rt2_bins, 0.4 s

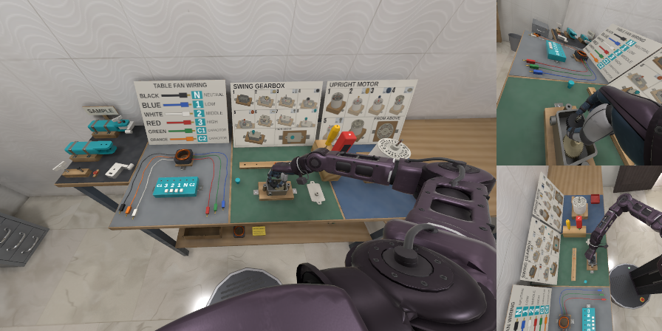R 423 -223 893, -13 23 -96, 82 57 3, 13, tips 12 22 105, 12 58 105, 5 38 53, -9 35 47, -18 35 43. Base. Head -17 52. Camera 122 -25 1450, 59 -18 -79, -29 -96 0

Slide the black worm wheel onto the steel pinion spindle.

0 128 128 120 128 128 128 255 128 128 128 128 128 128 128 128 128 128 128 128 128 128 128 128 128 128 128 128
